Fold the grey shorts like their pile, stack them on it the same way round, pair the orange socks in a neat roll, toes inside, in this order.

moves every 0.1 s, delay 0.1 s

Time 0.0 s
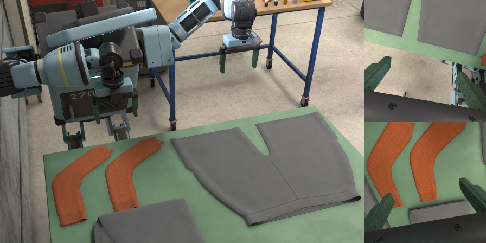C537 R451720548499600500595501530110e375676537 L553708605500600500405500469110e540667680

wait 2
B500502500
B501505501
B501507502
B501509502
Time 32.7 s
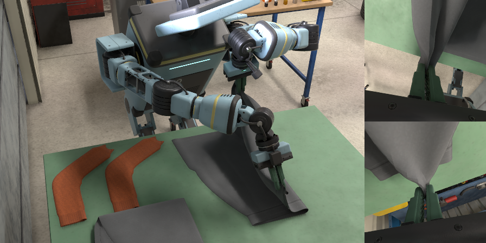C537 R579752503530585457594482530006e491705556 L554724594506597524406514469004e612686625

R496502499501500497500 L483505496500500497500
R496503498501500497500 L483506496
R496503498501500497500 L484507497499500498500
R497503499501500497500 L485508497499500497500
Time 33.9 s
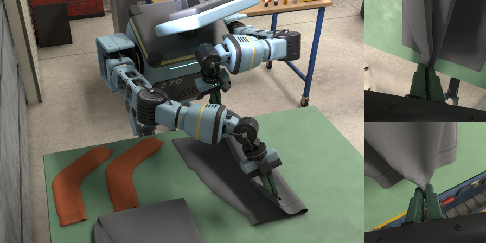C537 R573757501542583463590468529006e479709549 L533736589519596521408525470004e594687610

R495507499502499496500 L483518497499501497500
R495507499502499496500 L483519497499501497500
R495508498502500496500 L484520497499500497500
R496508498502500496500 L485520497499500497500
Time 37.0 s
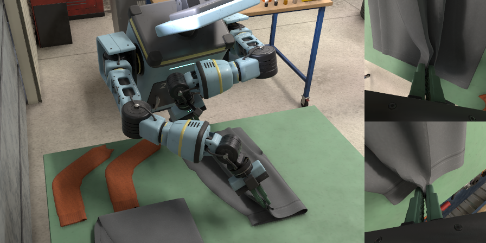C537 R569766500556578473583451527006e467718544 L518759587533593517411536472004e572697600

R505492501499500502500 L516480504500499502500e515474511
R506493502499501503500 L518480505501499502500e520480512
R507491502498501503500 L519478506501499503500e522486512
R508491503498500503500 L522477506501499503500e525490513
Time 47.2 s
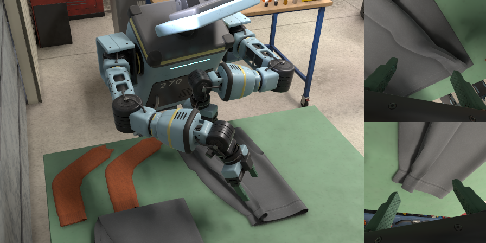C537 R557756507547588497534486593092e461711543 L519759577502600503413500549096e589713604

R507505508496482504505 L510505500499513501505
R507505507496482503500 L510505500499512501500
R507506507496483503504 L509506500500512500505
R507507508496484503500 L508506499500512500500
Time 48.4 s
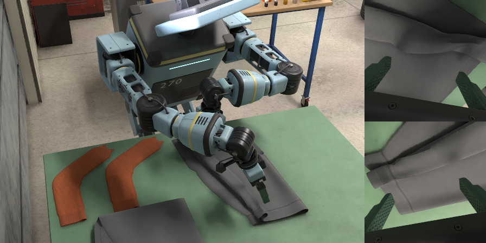C537 R565765515534593510470501595110e479715549 L527768577500600500441500580110e598718608

R502516501498495501500 L500512500500503500500
R501518501498496500500 L500513500
R501518501499497500500 L501513501500501500500
R500511500500498500500 L501508500
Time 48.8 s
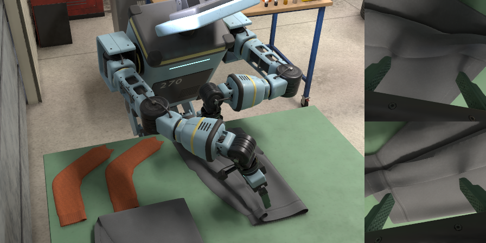C537 R565772515533594510463503593110e482718550 L528774578500600500444500583110e598721609

hold
R500500500
hold
L499500500
R497501498499500502500 L497501498
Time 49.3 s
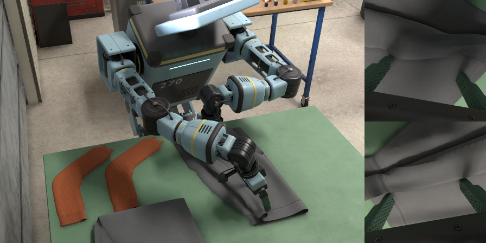C537 R565774515533594511462503592110e482720551 L528775578500600500444500583110e598722609

R495502497499500503500 L494501496
R494501497499500504500 L493501496
R493501497499500504500 L493501496
R493501497498500504500 L493501495
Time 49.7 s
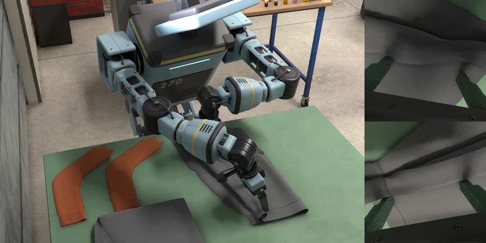C537 R563774514528596509461502592110e483719551 L525775576500600500444500583110e596723608

R493501497499500503500e498495499 L492500495
R492500497499500503500 L492500495
R492500496499500503500 L492500494
R492501497499500503500 L491500495
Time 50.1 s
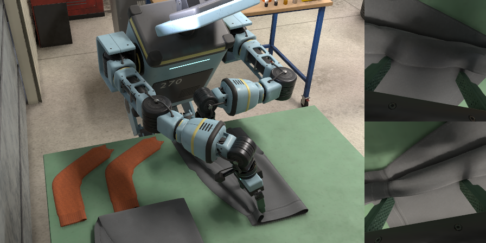C537 R560774513523597507461502592110e483717551 L522776574500600500444500583110e593723606

R492501497499500503500 L492500495e493495496
R492500497499500503500 L492500494e492496496
R492500497499500503500 L491500494
R491500497499500503500 L491500495
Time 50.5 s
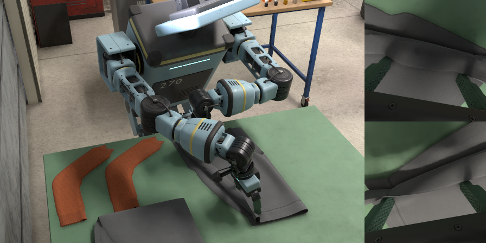C537 R557775511519598506461502592110e481717550 L518776571500600500444500583110e589722604

R491500496499500503500 L491500495
R491500496499500503500 L491499494
R491500496499500503500 L491499494
R490500496500500503500 L491500494
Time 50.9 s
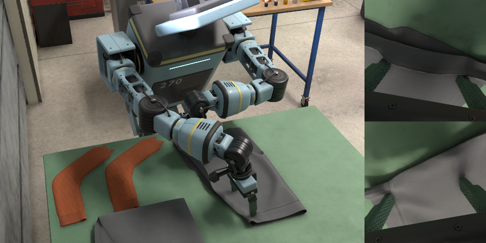C537 R553775510515599504461502592110e480716549 L514775569500600500444500583110e584722602

R490500496500500503500 L490500494
R490500496499500503500 L490500494
R491500497499500502500 L490500494
R494500498 L494500496
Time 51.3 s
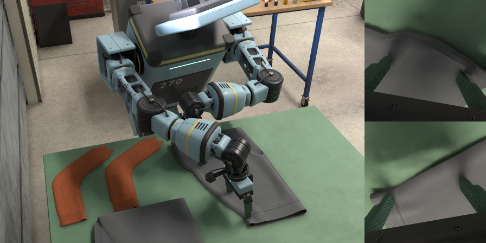C537 R548775508510599503461501592110e478716549 L510775566500600500444499583110e580722601

hold
hold
R501500500
hold
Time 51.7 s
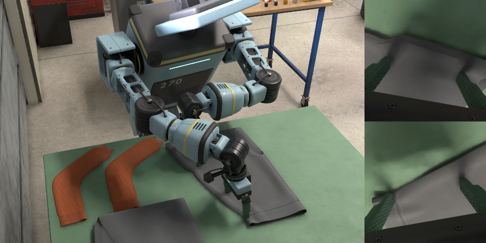C537 R547775508510599503461501592110e477716548 L509775565500600500444500583110e578722600

R500499500 L500499500
R500493500 L500494500
R500487500500500501500 L500489500
R499486500 L501487500500501500500
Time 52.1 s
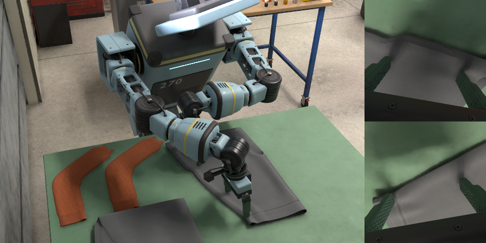C537 R547773507510599503461501592110e477715548 L509774565500600500444500583110e578721600

R498487500500500501500 L501488500
R497488499499500501500 L502489499500501500500
R497489499499500501495 L503490499500501500495
R496491500 L505491499500502500500
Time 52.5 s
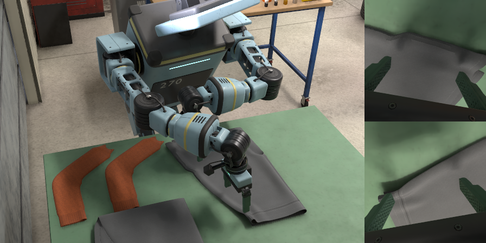C537 R546767507508600502461501592110e477712548 L510768565500600500445500584110e578718600

R494492502500500501495 L509492499500502500492
R491492505500501501500e488491494 L515492499500502500500
R489491507500501501495 L521492498500503500495e517492505
R486492509500501501500 L526492498500503500500
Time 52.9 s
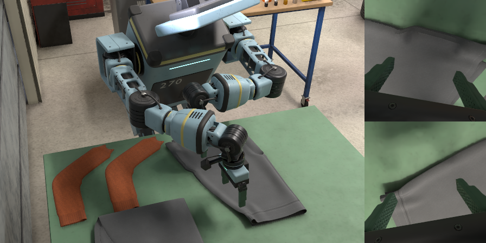C537 R543763509507600502462501592095e473709546 L515765565500600500448500586095e582717601

R485493511500501501495 L529493499500504500495
R484493513500501501500 L531494499500504500500
R484494515500502501495 L533494499500504499495
R485495515500502502500 L533495498500504499500
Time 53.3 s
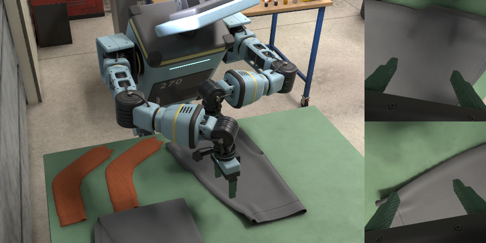C537 R536760514506600501464501593085e463707543 L528762564499600500453500588085e592715605

R486496516500501502495 L531496498501504500495
R488497517500501501500 L529497498501504500500
R489498517500501501497 L526498498500503500497
R491499517500501501500e488494499 L523499498500503500500
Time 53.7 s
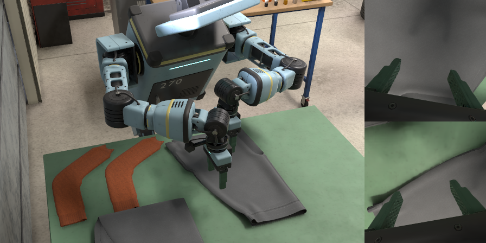C537 R530759521504600501466501594077e454706542 L542760563500600500459500591077e601714610

R492500517500501501497 L521500498500503500497
R493501518500501501500 L521501497500503500500
R493502518500501501497 L520501497500503500497
R493502520 L519501497500502500500
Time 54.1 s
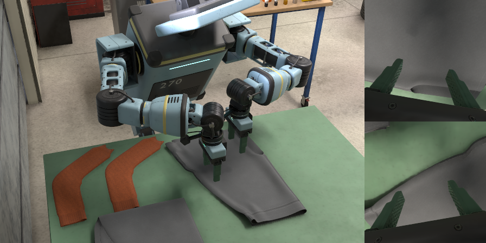C537 R527759529502600500467501595071e449704541 L551760562499600500463500593071e607714614

R493503521500501501497 L518502497500502499497e508497507
R492504521 L517502497500503499500
R492505522500501501497 L517502497500503500497
R492506523 L517505497500502500500
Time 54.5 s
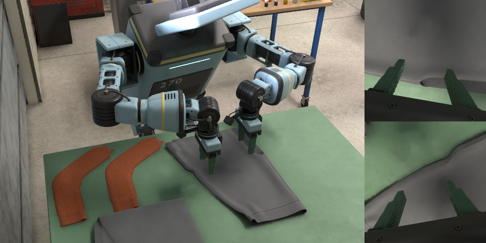C537 R523761538501600500469501595065e446704541 L559761561500600500467500594065e610714617

R493505521 L515504496500502500500
R496503513 L509503498
hold
L500500500
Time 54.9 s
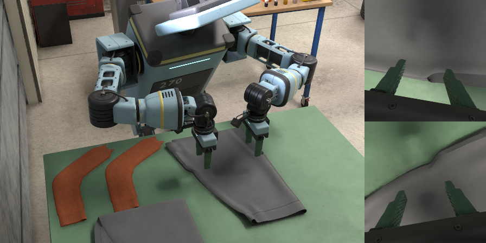C537 R521762546501600500469501595065e443705541 L564763560500600500469500595065e613715619

R500501500
hold
hold
R500502500 L500503500
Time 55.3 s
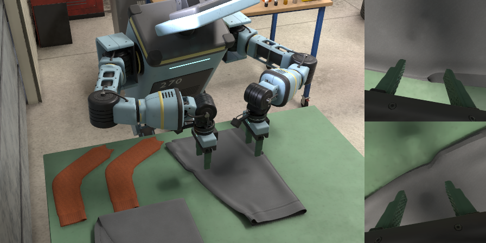C537 R521763546501600500469500595065e443705541 L564763560500600500469500595065e613715619

R501505500 L500506500
R501508500 L500508500
R500510500 L501509500
R500511501 L501510501
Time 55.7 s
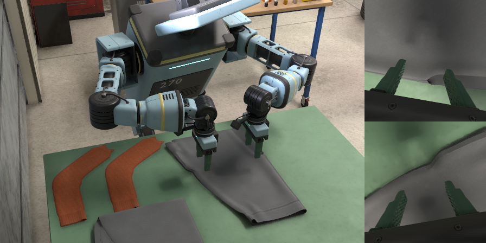C537 R521766546500600500469500595065e443707541 L564766560500600500469500595065e613717620

R501511501 L501511501
R501511501e504501500 L501512500
R501512500 L501512500
R501511500 L501511501
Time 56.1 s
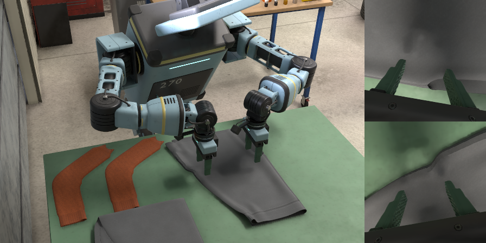C537 R521770546500600500469500595065e444708541 L565770560500600500469500595065e613719620

R501511501 L501511500
R500510501 L501511500
R500510500500500501500 L501510500
R500509500 L501508500
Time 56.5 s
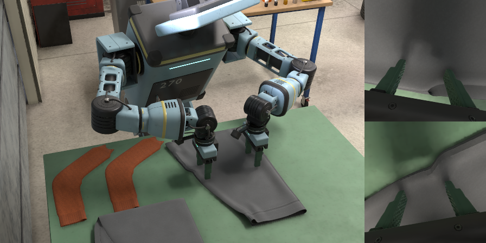C537 R521775546500600500469500595065e444710541 L565775560500600500469500595065e613721620

R501507501 L501506500
L500504500
R500502500
L500500500
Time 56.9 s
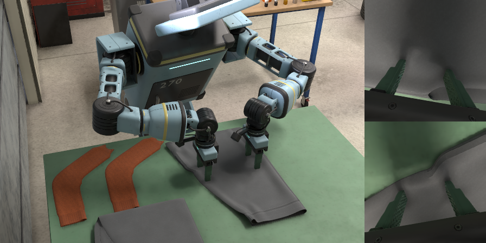C537 R521777546500600500469500595065e445712541 L565777560500600500469500595065e613723621

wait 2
L500501500
L500502500e501497500
L500503500
L500503500
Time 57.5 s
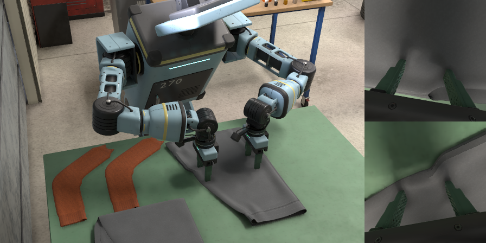C537 R521777546500600500469500595065e445712541 L565778561500600500469500595065e613722621

hold
hold
R500502500500500500493 L500502500500500500493
hold
hold
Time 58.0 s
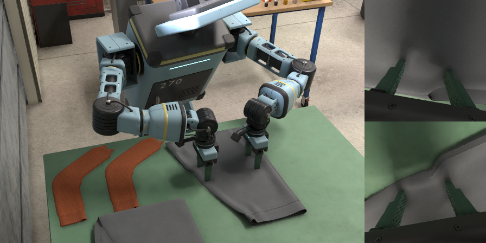C537 R521777546500600500469500595059e445712541 L565778561500600500469500595058e613722621

hold
R500502500500500500495 L500502500500500500495
hold
R500502499500500500493 L501502500500500500494
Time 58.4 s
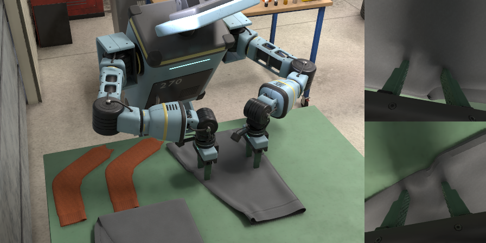C537 R521777547500600500469500595054e445712541 L565778561500600500469500595054e613722621

hold
hold
R500502500500501500495 L500503500500500500494
hold
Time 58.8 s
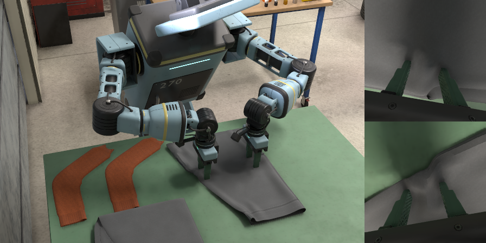C537 R522777547500600500469500595047e445712541 L565778561500600500469500595048e613722621

L500502500
R499502500500500500494 L500502500500500500495
hold
hold
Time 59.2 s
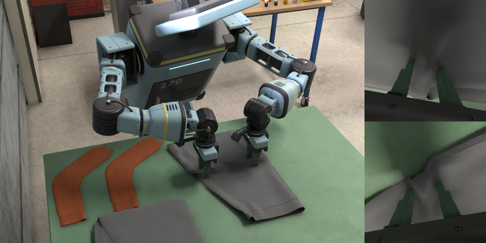C537 R522777547500600500470500595037e445712541 L565778561500600500469500595038e613722621

R500503499500500500494 L500502500500500500493
hold
hold
R499502499500500500494 L500503500501500500495
